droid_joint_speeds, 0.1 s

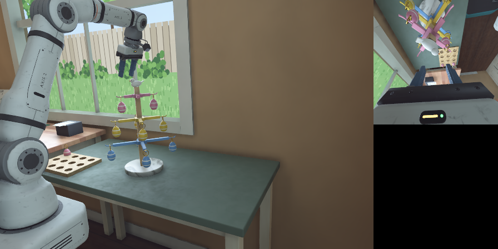R joints -2 21 72 22 86 -86, 614 100 439, 2 38 -93, -100 6 1, 52. Torso joints 415. Camera -278 -691 487, 84 48 -24, 48 -88 -5

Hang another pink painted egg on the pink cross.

[-0.48, -0.15, 0.61, -0.21, -0.88, 1.15, 0.53, 0.000]
